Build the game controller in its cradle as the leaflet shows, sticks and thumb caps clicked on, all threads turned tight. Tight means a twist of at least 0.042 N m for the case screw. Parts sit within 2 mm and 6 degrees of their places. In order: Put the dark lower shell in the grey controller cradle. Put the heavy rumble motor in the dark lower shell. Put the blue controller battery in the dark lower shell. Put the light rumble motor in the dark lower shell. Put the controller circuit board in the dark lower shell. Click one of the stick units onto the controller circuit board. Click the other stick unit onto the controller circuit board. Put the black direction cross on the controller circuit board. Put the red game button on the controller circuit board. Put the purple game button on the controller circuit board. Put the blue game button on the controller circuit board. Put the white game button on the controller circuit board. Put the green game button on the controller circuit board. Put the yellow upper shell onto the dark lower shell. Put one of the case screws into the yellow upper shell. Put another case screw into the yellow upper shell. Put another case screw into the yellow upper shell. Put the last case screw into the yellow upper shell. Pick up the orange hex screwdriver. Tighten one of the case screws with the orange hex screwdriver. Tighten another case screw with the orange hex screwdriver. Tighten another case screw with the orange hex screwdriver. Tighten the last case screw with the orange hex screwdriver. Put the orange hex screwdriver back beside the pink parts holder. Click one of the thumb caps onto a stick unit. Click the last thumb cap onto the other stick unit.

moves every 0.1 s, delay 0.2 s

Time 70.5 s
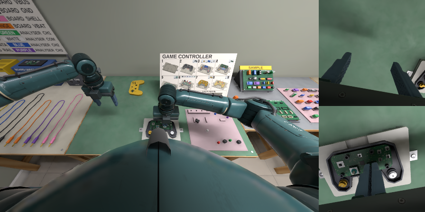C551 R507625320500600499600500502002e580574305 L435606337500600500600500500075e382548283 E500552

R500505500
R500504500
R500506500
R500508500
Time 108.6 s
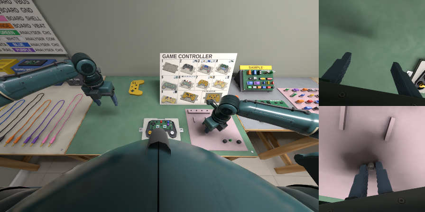C551 R564633315500600499589500546016e624560274 L435606337500600500600500500075e382548283 E500552

hold
hold
hold
hold
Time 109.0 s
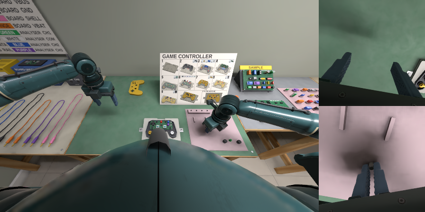C551 R564633315500600499589500546009e624560274 L435606337500600500600500500075e382548283 E500552

hold
R499490500
R495480501500498500500
R479478503500492500500
R461481506500485500500
R449487508500476500500
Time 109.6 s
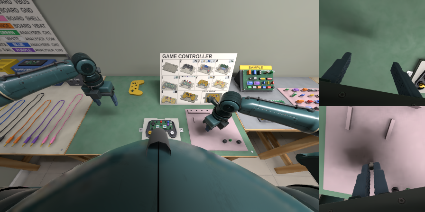C551 R562627316500600499587500549009e624558275 L435606337500600500600500500075e382548283 E500552

R444492508500469500500
R442494508500465500500
R442494508500465501500e455504539
R446496508500471501500
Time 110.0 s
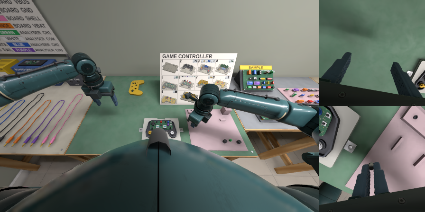C551 R540622319500600499562500579009e612563289 L435606337500600500600500501075e382548283 E500552

R453499507500478500500
R469507504500488500500
R486514502
R497511501
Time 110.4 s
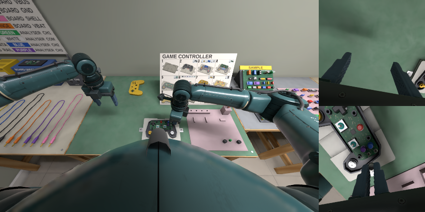C551 R518621321500600499526501597009e592565304 L435606337500600500600500501075e382548283 E500552

hold
hold
hold
hold
R500501499
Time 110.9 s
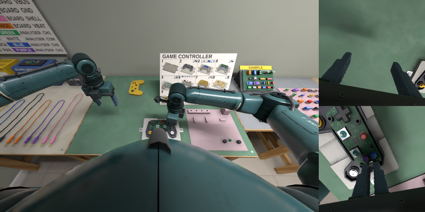C551 R516625322500600499525501597009e589567305 L435606337500600500600500500075e382548283 E500552

R500503499
R500503500
R500503500
R500504500
R500505500
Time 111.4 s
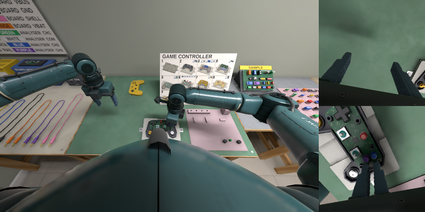C551 R516626322500600499525501597009e589568305 L435606337500600500600500501075e382548283 E500552

hold
hold
hold
R500500500500499500506
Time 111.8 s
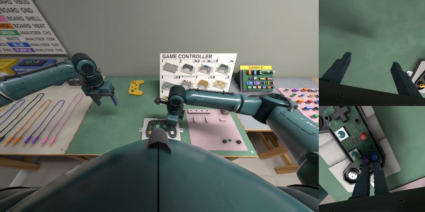C551 R516627321500600499525501597009e589568304 L435606337500600500600500501075e382548283 E500552

hold
hold
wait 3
R501490500
R505480499500501500500
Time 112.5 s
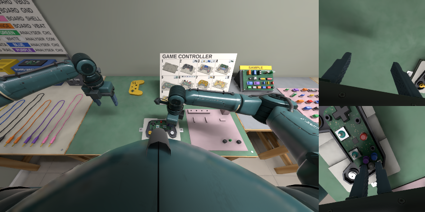C551 R516627321500600499524501597015e589568304 L435606337500600500600500500075e382548283 E500552

R521479495500505499500
R538484490500510500503
R550492488500516500500
R555499486500520500500
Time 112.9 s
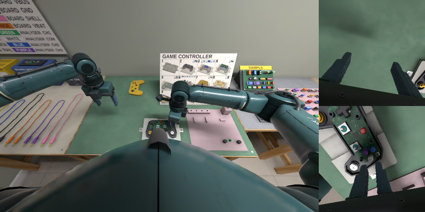C551 R520621321500600499527501596015e593566304 L435606337500600500600500500075e382548283 E500552

R557502486500524500500e546487460
R557502486500527500500e543483456
R557501486500528499500
R558501485499527499503
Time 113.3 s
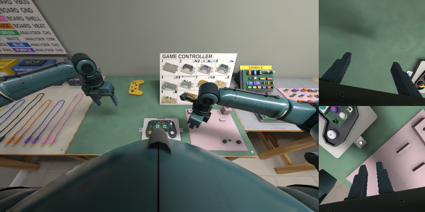C551 R543619315500600500554500584018e614561289 L435606337500600500600500500075e382548283 E500552

R558502485499526500500
R557502486500523500504
R554503487500519500500
R548505489500514500500
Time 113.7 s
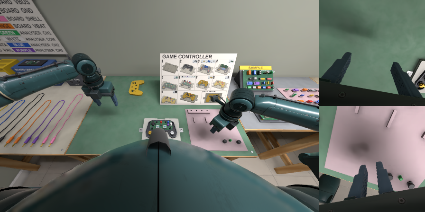C551 R568620309500600499584500554018e629552267 L435606337500600500600500500075e382548283 E500552

R531510492500507499500
R513515496500502499500
R503511499
R501504500
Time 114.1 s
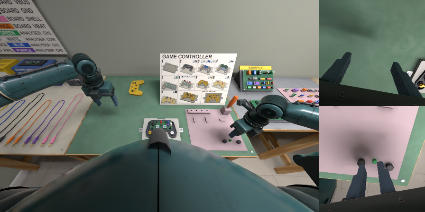C551 R588622305500600499594500535022e634543251 L435606337500600500600500501075e381548284 E500552

hold
hold
hold
R499506500500500500494
R499511500
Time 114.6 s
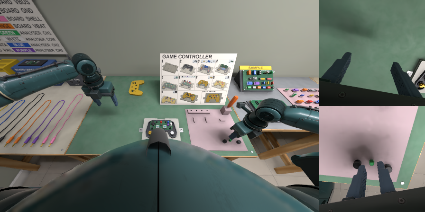C551 R589625304500600499594500535022e634543251 L435606337500600500600500501075e382548283 E500552

R499514500
R499514500
R500512500
R500508500
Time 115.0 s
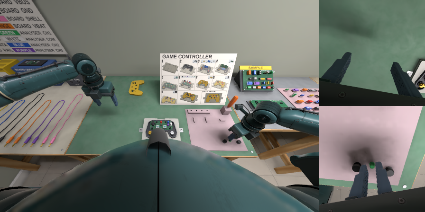C551 R589630304500600499594500535016e634546253 L435606337500600500600500500075e382548283 E500552

R500504500
hold
hold
R500500500500500500492
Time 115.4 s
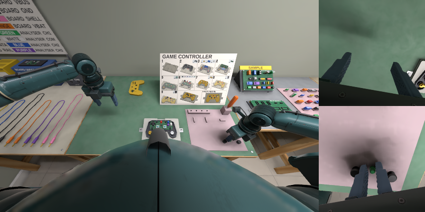C551 R589633304500600499594500535016e634546254 L435606337500600500600500500075e382548283 E500552

hold
hold
hold
hold
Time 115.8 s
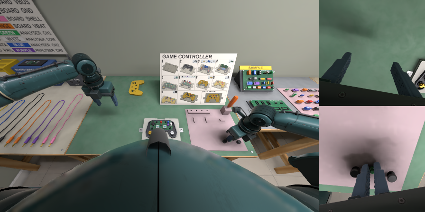C551 R589633304500600499594500535009e634546254 L435606337500600500600500500075e382548283 E500552

hold
R499490500
R495480502500501501500
R479479507500505500500
R462483513500510500500
R450489517500516500500e486523541
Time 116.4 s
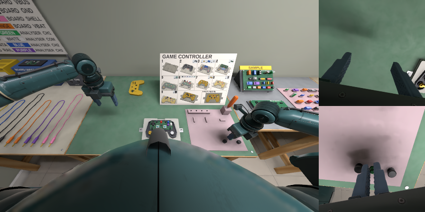C551 R587628305500600499594500533009e634545253 L435606337500600500600500500075e382548284 E500552

R445494518500522500500e480525548
R443496518500525500500
R443496518500528500500
R443496518500529500500
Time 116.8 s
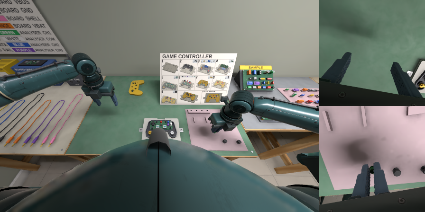C551 R564623312500600499600500507009e628554269 L435606337500600500600500500075e382548283 E500552

R444496518500529500500
R444496518500527501500
R444497517500524501500e453514535
R446498517500520500500e452510531
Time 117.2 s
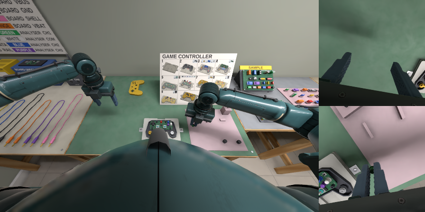C551 R540621320501600499594499465009e611566289 L435606337500600500600500500075e382548283 E500552

R453501515500515500500e456508524
R469508509500508500500
R486514504501503500500
R497511502
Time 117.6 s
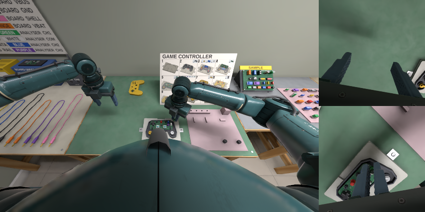C551 R518621326501600498581498441009e590571302 L435606337500600500600500500075e382548283 E500552

hold
hold
R500500499
hold
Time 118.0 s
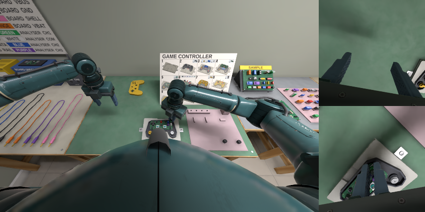C551 R516625327501600499580499440009e587573303 L435606337500600500600500500075e382548283 E500552

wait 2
R501501501
R501502501
R500503500
R500504500
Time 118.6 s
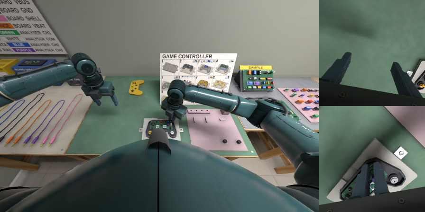C551 R516625327501600499580499440009e587573303 L435606337500600500600500501075e382548283 E500552

R500504500
R500504500
hold
hold
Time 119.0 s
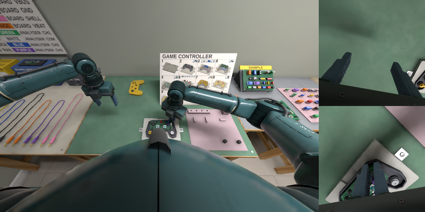C551 R516626327501600499580499440009e587573303 L435606337500600500600500501075e382548283 E500552

hold
R500500500500500500506
hold
hold
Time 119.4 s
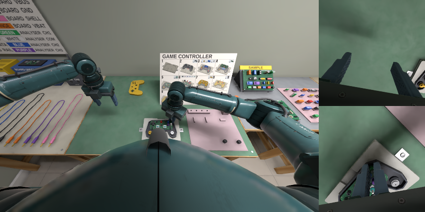C551 R516627327501600499580499440009e587574302 L435606337500600500600500501075e382548283 E500552

hold
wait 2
R501491499 L494502507500499500500
R505481498 L486505516500498500503
R518478494500500501500 L477508527500494500500
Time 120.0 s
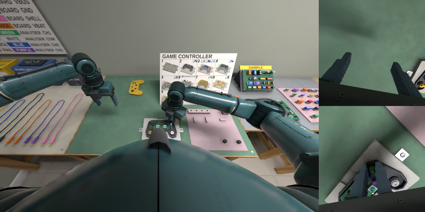C551 R516627327501600499580499440015e587574302 L434606337500600500600500501075e382548283 E500552

R529480489 L470510536500491500505
R528486489 L466511540500488500500
R520491493 L464512542500486500500
R510495496 L464513541501487500500
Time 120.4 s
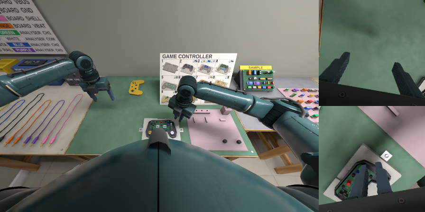C551 R525618324499600499580500440015e594570300 L423610350500600499599500511080e383549285 E500552

L468512537501490500500
L476508528501494501500
L484505519501497501500
L492502510
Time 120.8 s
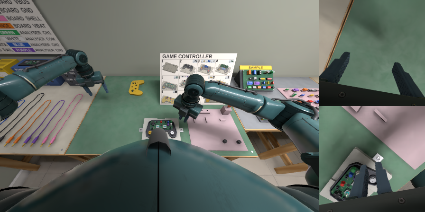C551 R529616322500600499580500440015e600569298 L408615366501600499596500528080e390552293 E500552

hold
hold
hold
B500500499
B501500490
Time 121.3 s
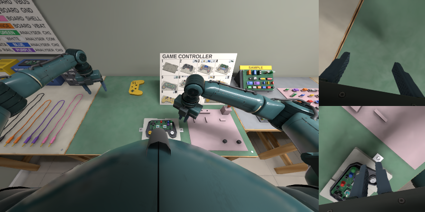C551 R529616322500600499580500440015e599569298 L405616370500600500596500529080e394552296 E500552

B504500474
B507501457
R501501501 B510501445
B511501438
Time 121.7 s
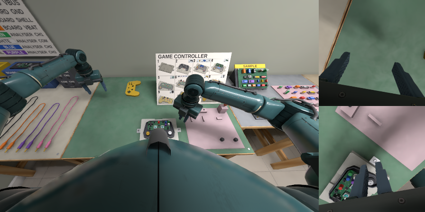C551 R529616322500600499580500440015e598569299 L405616370500600500596500530080e393552294 E500552

B510501438
B509501445
B507501457
B505501473
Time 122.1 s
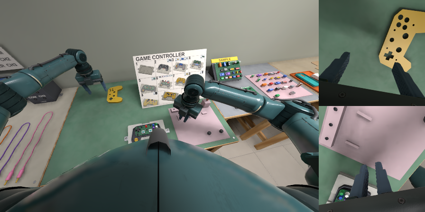C551 R529616322500600499580500440015e598569299 L405616370500600500596500529080e392552293 E500552

hold
hold
hold
hold
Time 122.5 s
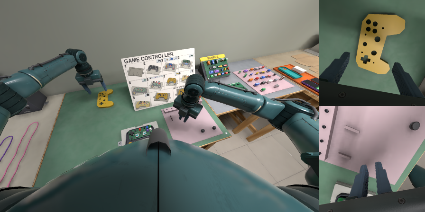C551 R529616322500600499580500440015e599569298 L405616369500600500596500530080e394552296 E500552

hold
L499508503
L499517506
L500520507
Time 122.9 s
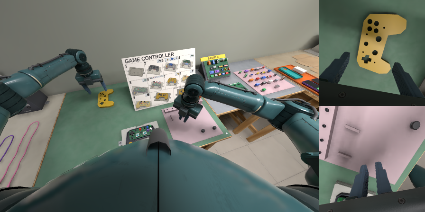C551 R529616322500600499580500440015e599569298 L405616370500600500596500530080e394552296 E500552

L500517505500499500500
L500509502
hold
hold
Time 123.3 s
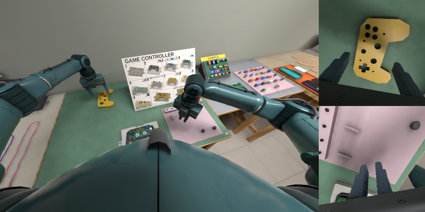C551 R529616322500600499580500440015e599569298 L405624372500600500595500530080e398555298 E500552

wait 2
L498503500499500500496
L497506500
L498507500
L499508500
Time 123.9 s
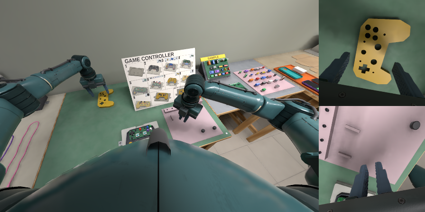C551 R529616322500600499580500440015e599569298 L405624372500600499595500530079e399556299 E500552

L500511500
L500514500
L500515500
L500515500
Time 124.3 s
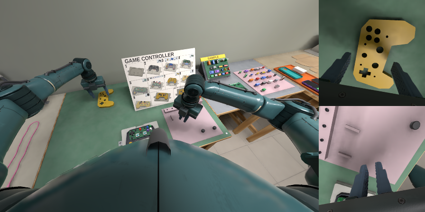C551 R529616322500600499580500440015e599569298 L404629372500600499595500530076e401558299 E500552

L500512500
L500508500
L500504500
L500502500
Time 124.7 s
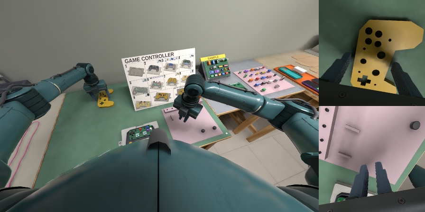C551 R529616322500600499580500440015e599569298 L404635372500600499595500530076e403560300 E500552

hold
hold
L500499500500500500482
hold
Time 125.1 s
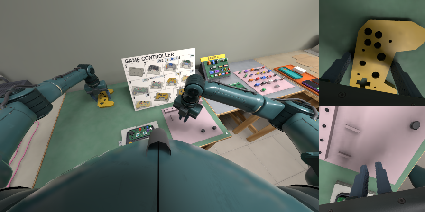C551 R529616322500600499580500440015e599569298 L404636372500600499595500530076e403561300 E500552

hold
hold
hold
hold
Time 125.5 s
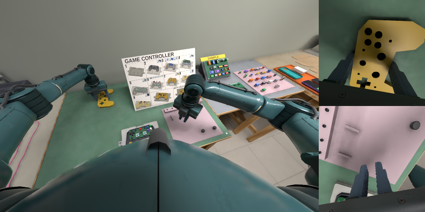C551 R529616322500600499580500440015e599569298 L404636372500600499595500530064e403561300 E500552

L500491499
L502481496500502500500
L507478485500508500500
L513481471500514500500e466489478
L518486459500525500500
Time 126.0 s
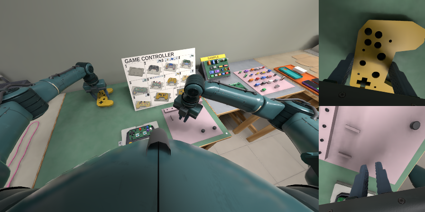C551 R529616322500600499580500440015e599569298 L405630371500600499596501527064e397558296 E500552

L522490451499536499500
L525493448499541499500
L527493449499542499500
L533493454499538500500
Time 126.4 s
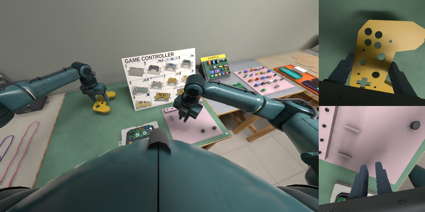C551 R529616322500600499580500440015e599569298 L412625355499600500600501493064e386555286 E500552

L541492462499532500500
L549493475499533500500e507500510
L555493486499537499500e517501523
L557492495499541499500e525502530
